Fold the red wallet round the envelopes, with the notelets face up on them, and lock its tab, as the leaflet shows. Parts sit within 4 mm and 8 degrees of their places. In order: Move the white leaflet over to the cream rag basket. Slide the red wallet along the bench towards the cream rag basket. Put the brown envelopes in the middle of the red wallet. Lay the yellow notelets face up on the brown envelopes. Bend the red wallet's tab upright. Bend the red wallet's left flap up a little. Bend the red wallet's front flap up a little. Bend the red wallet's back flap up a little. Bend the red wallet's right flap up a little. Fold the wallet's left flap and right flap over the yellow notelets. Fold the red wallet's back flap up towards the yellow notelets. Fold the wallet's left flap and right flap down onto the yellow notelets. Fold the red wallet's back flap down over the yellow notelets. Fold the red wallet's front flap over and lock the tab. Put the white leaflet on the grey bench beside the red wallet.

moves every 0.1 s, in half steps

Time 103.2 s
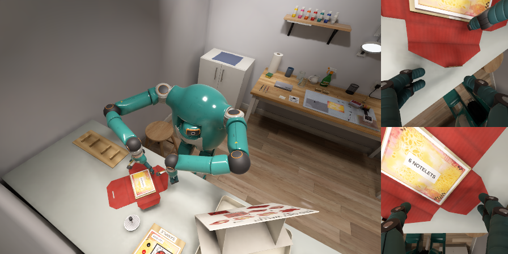C543 R445730404505599512411499546118t500432646i512567648m488567648e398672457 L488730395493594533457467584074t500546643i512455644m488455645e558646358

R425486458480570504500t500509499i500491499m500490499 L460486475485498511500t500509502i500491502m500491502
R414482453477582506500t500507499i500490499m500490499 L454484468481498512500t500505501e479476508
R412482451475584508500t500506500i500489500m500489500 L451484466481498512500e475476510
R420486453477580506500t500506500i500489500m500489500 L445486467479498512500t500501500
R431490458479572506500t500507500i500488498m500488497 L438492471479498514500
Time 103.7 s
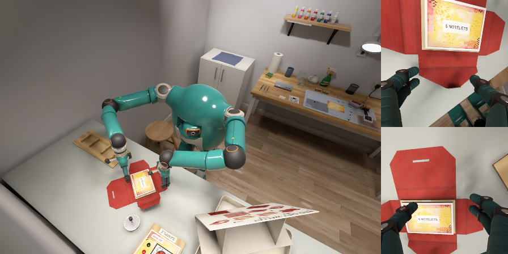C543 R423726391499599489463510592092t500443646i512552647m488551647e393669465 L475726386483597517459477588092t500555646i512447646m488446647e552640360

R446498467484560505500t500508500i500489495m500488494 L430500476477498516500
R458500474486552505500t500508500i500490492m500493496 L426504478474498518500
R464502477486548505500t500508499m500495494 L421504479472498518500
R468504479486544505500t500508496i500497496 L421506479472496518500
R468504479488544503500t500509492 L421508479472496520500
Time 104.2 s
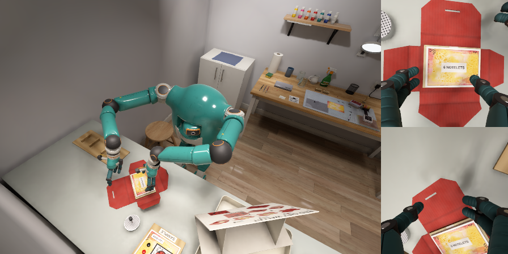C543 R412726384488597480506521597068t500453645i512538639m488539641e393670465 L457726380470595497460490591091t500555646i512447646m488446647e538640365

R468504477488544503500t500502500i500498499m500497498 L421508479472498520500
R470504479488542503500t500506503i500494499m500494499 L427506482474498518500
R471504482488538503500t500502497i500501500m500501500 L435506485479498514500e454508526
R479502486492530503500t500504498i500499500m500499500 L455504488485498511500
R487502491496520502500t500506496i500498499m500498499 L472502494489498507500
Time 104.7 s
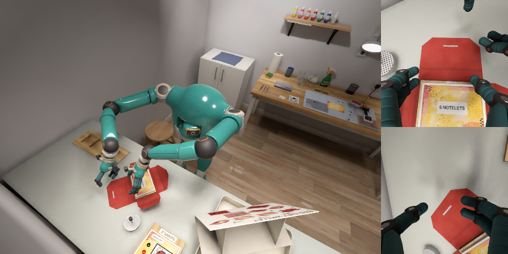C543 R403727378475594476543533584057t500462640i512536638m488536638e395673463 L436728374455586475458505591092t500555646i512447646m488446647e525642371

Rt500499497i500502500m500502500 L488502497
R498500498498502500500
R500500500
hold
hold
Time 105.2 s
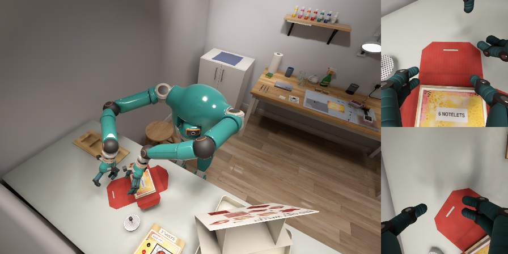C543 R403727377474593475546534582059t500461637i512537638m488537638e395673463 L435728374454585472457506590092t500555646i512447646m488446647e524643372

hold
R498518502 L500516500500506500500
R496536506500502502500e500508504 L498534500500510500500
R495550508 L496546500500512500500
R496550506500502500500 L496544500500512500500
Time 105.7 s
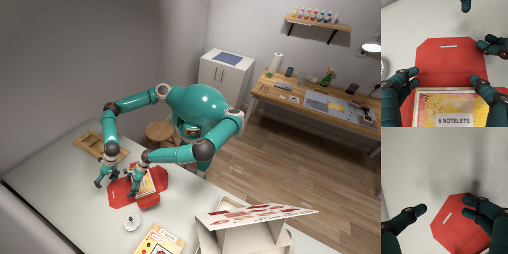C543 R402735378473593476546535582059t500461637i512537638m488537638e395675463 L434735374453585476464506593092t500555646i512447646m488446647e524647371

R498544504 L498536500
R500530502 L500526500
R500516500 L506514500
R500510500 L510506501
R500506500 L510502501
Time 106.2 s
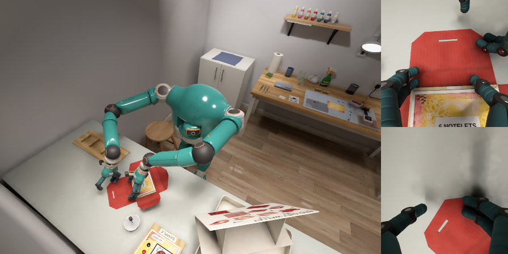C543 R402740379474593476547534581059t500461637i512537638m488537637e395678464 L435740374452585477466506594092t500555646i512447646m488446647e524651371

R500506500m500501501 L510502499
L510500497
Rm500502502 L510500499
L508500499
Rm500503502 L504500498
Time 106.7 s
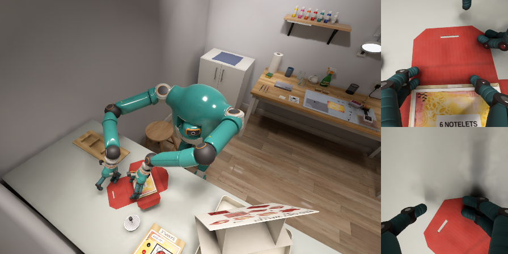C543 R402740379474594476547534582059t500461637i512537638m488536637e395678464 L438740374452585477466506594092t500555646i512447646m488446647e526651369

L498498496
Rm500504502 L492496495
L490488495
L490482497
Rm500504502 L494478498
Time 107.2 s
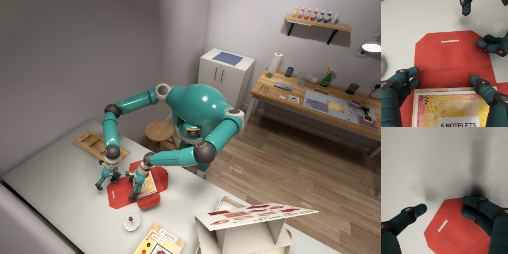C543 R402740379474594476547534582059t500461637i512537638m488536638e395678464 L436737373452585477466506594092t500555646i512447646m488446647e525649370

Rm500505502 L496480498
L498488500
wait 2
Rm500505503
Rm500506503
hold
Rm500506502 L498508500500496500500
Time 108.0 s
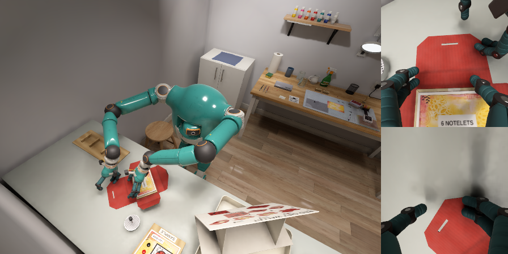C543 R402740379474594476547534581059t500461637i512537638m488537639e395678464 L436735373452585477465506594092t500555646i512447646m488446647e526648370

L494520500500486500500
R500502500 L492530499500484500500e479518512
R500492500 L494532500500490500500
R498484506m500506501 L498528500500496500500
R491478515 L500522500
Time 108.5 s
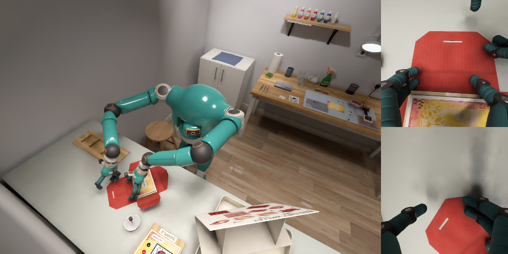C543 R401737380474593476547534581062t500461637i512537638m488542640e395677464 L434741373453584473457506590092t500555645i512447646m488446646e522652372

R482486525m500498499 L502524500
R475502532m500496498
R480516528
R489522515m500497499
R496522500 Lm500501501
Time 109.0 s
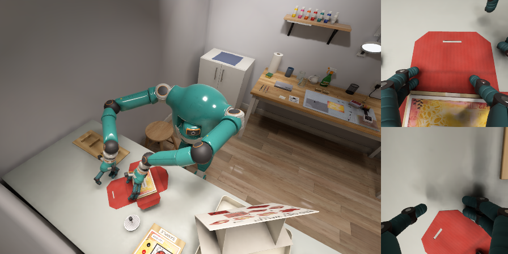C543 R397740386474593476547534581060t500461637i512537638m488539638e392676471 L434741373453584473458505590091t500554645i512447646m488445646e522652372

R501516490
R503508486 Lt500502500
R505506484
R503502486 Lm500502501
R503498488 Lt500502501
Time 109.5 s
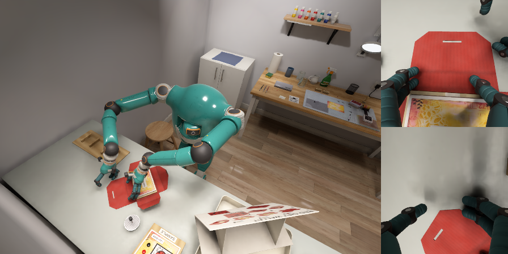C543 R398740384474594477547534582059t500461637i512537638m488538637e393678469 L434741373453584473457506590091t500554645i512447646m488445646e522652372

R505494490m500501502
R505490490
R505488492
R504486494 L502524498t500503500m500502501
R504488494m500496500
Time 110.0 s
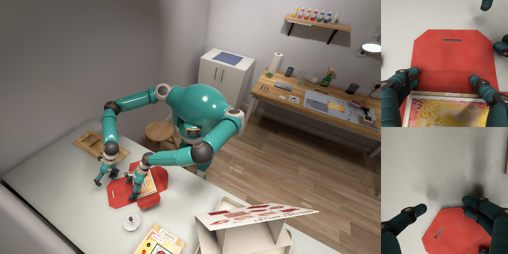C543 R398738384473593476546534582061t500461637i512537638m488541639e393677469 L434741373453584473457505590092t500555646i512447646m488445646e522652372

Rm500496499 Lm500503501
hold
Rm500499499
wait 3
R496502498
Lm500501501
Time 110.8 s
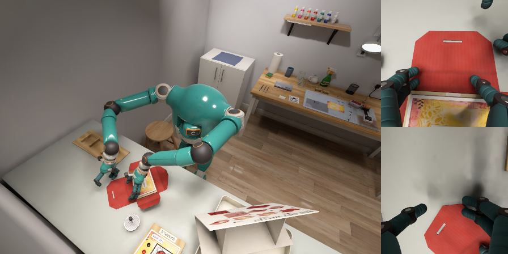C543 R399737383474593476547534581059t500461637i512537638m488537638e393676468 L434741373453584473457506590092t500556645i512447646m488446646e522652372

R496502498
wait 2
R496502502
R491504507
R489506513
R489510513
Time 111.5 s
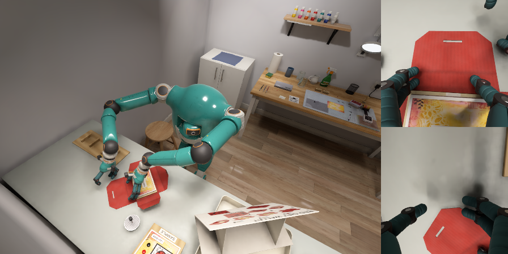C543 R397738385474593476547534581059t500461637i512537638m488537638e392676470 L434741373453584473457506590092t500555645i512447646m488446647e522652372

R492516505
R498518498500498500500
R503514492
R503508488
R503504486m500501500 Lm500501501
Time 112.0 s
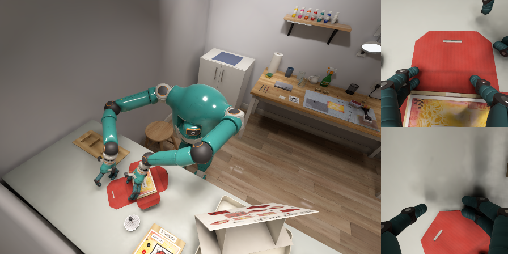C543 R398740384474593476546534582059t500461637i512537638m488536638e393677470 L434741373453584472457506590092t500555645i512447646m488446647e522652372

R503504488
R503504492m500502501
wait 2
R502502494
R502500494m500502501
R502498494
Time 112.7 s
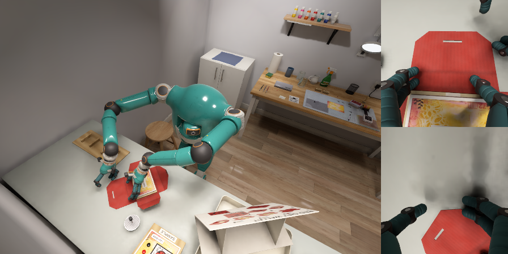C543 R398740384474593476546534582060t500461637i512537638m488538638e393678469 L434741373453584472457506590092t500555645i512447646m488446647e522652372

R502496494
R502492494
R502488496
R504488496
R504490496
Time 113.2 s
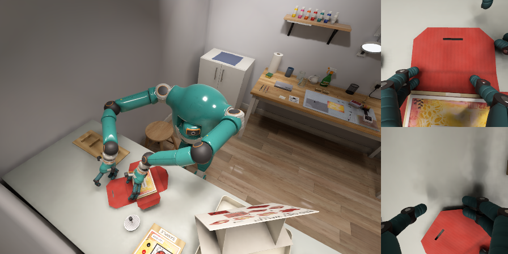C543 R398738384473593476546534582060t500461637i512537638m488539639e393677469 L434741373453584472457506590092t500555645i512447646m488446647e522652372

Rm500499500 Lt500503501
hold
hold
R504492496
R508482497m500498499 Lt500503500
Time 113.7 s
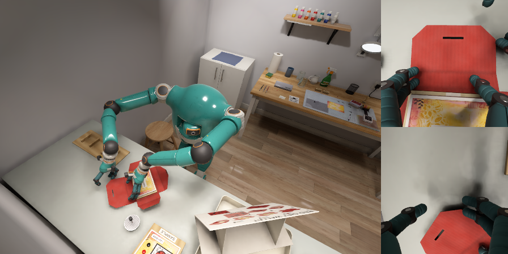C543 R398736384473593476546534582060t500461637i512537638m488539639e393676469 L434740373453584473457505590092t500555646i512447646m488446647e523652371

R512474499
R516472499
R520472500 Lt500503499
R522472502m500498499
R526476504
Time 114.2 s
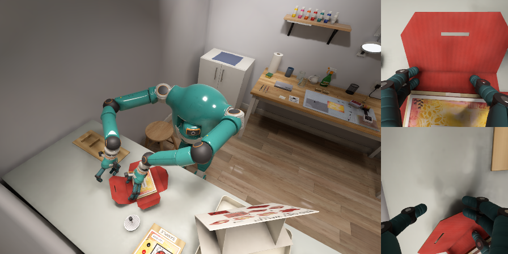C543 R402729386473593476546534582060t500461637i512537638m488539638e392673469 L434741373453584472457506590092t500555645i512447646m488446647e522652372

R526480504
R522486502m500497500 Lm500501500
R514490499
R504492504m500496500
R495492514
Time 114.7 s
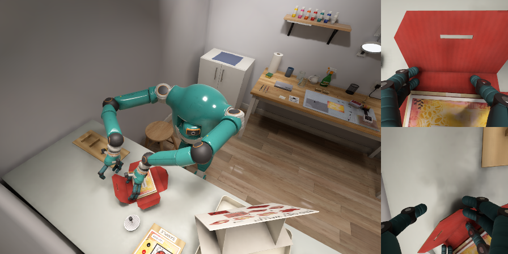C543 R405726388473593476546534582059t500461637i512537638m488537638e392672470 L434741373453584473457506590092t500556645i512447646m488446646e522652372

R495494532500502498500
R504496550500504498500m500501500e487482541
R530500573500506500500
R555504587500508500500 Lm500500501
R568506594502508500500
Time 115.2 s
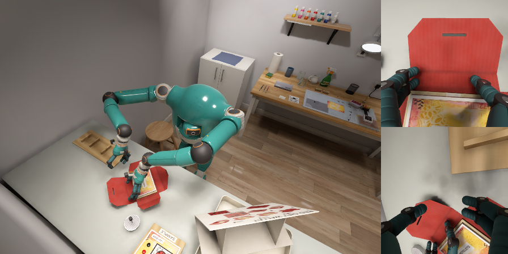C543 R413725406472593476550535580059t500461637i512537638m488537638e389668481 L434741373453584473457506590092t500556645i512447646m488446646e522652372

R567506592502508498500 Lt500502501
R558506581502506498500
R545504564502506498500 Lm500500501
R523504534
R507502509
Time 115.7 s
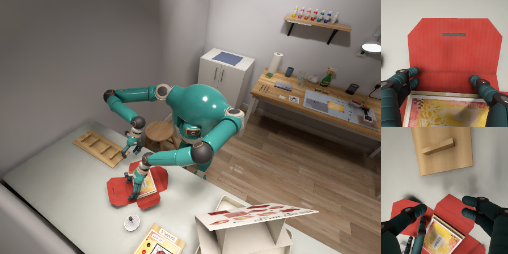C543 R425726422472593478553534577059t500461637i512537638m488537638e388669487 L434741373453584473457505590092t500555646i512447646m488446647e522652372

R500502498500500500500
R498502498
Lt500503500
R496504498
R494518498e500500502
R490534497
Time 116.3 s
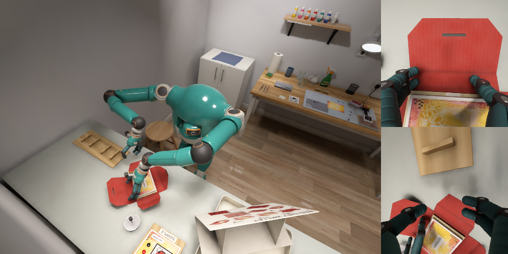C543 R425727422472593478553534577059t500461637i512537638m488537638e388669487 L434740373453584473457506590092t500555646i512447646m488446647e522652372

R486548495
R486558495
R488550495
R494538496
R501526492 Lt500503499
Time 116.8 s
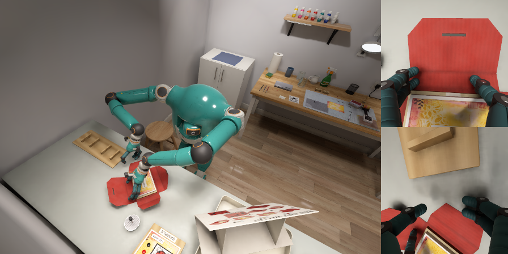C543 R422739421472593478553534577059t500461637i512537638m488537638e388675488 L434740373453584473457506590092t500555646i512447646m488446647e522652372

R503516488
R503508486
R503506486 Lt500503500
R503504490m500503502
R503504492500500500500 L502524500500500498500
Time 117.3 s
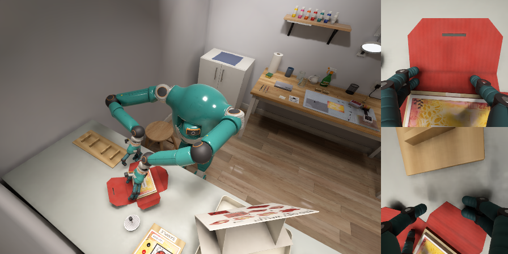C543 R423740420472593478553534578059t500461637i512537638m488536637e389677486 L434741373453584472457506590092t500555645i512447646m488446647e522652372

R503502492
R503498492
R503494492m500503502
R502490494m500503502
R504488494
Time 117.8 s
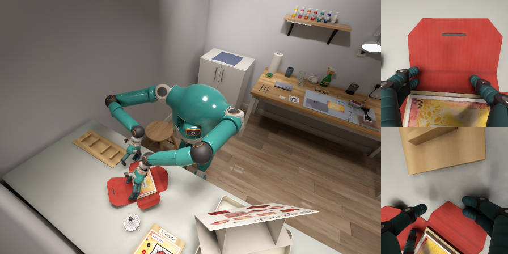C543 R423739419471593479553534578060t500461637i512537638m488539639e389676485 L434741373453584472457506590092t500555645i512447646m488445647e522652372

R504488494m500501501
R504492494 Lt500504501
Rm500500499
Rm500499499
Lm500501500
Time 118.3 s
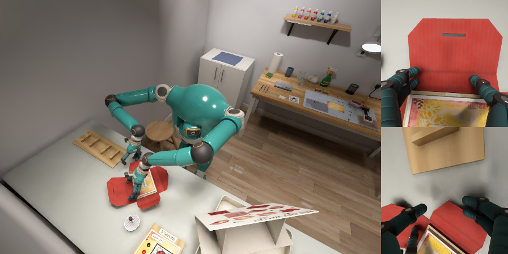C543 R423738419471593479553534578060t500461637i512537638m488539639e389676485 L434740373453584473458506590092t500555646i512447646m488446647e523652371

Rm500499499
R502498494
R503492492m500498499
R505486488 Lt500503500
R507478485
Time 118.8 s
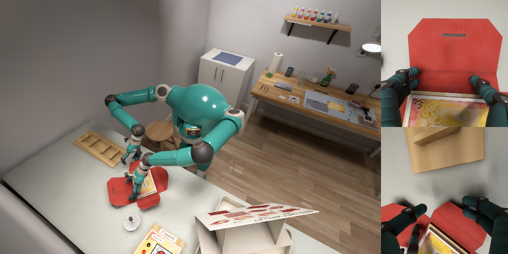C543 R424736418471593479553534578060t500461637i512537638m488539638e389675484 L434741373453584473458505591092t500555646i512447646m488446646e523652371

R510474481 L502524500
R512476477m500497500
R512480473m500497500
R512484471 Lm500501501
R512488473e506496470
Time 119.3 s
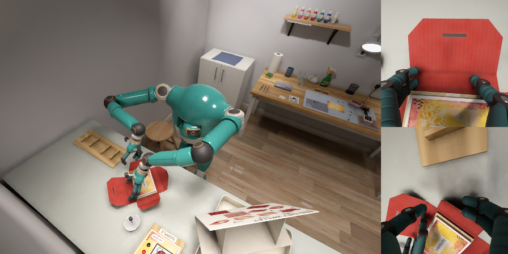C543 R426730413472594479553534578059t500461637i512537638m488537637e390674478 L434741373453584473458505590093t500556646i512447646m488446646e523652371

R508494479
Rm500500501
R496504504m500500501
R491508513 Lt500502499
R486510519m500501501 L502516500
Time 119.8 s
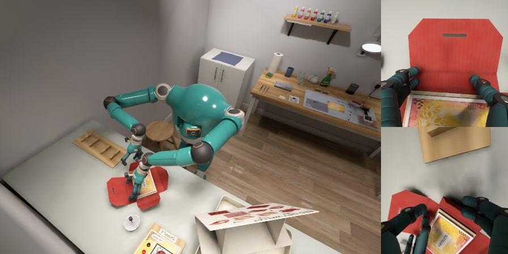C543 R427729412472593478553534578059t500461637i512537638m488536638e390673477 L434741373453584473458506590093t500556646i512447646m488446647e523652372

R484512523 L502504500
R484514523m500501501 L502472502t500501500
R484516523498498500500 L506438500502500498500t500505500i500495500m500497500
R486514519496490500500 L525426494510500501500i500494500m500495499
R491514515494480500500 L551442488522502504500t500503500m500495499
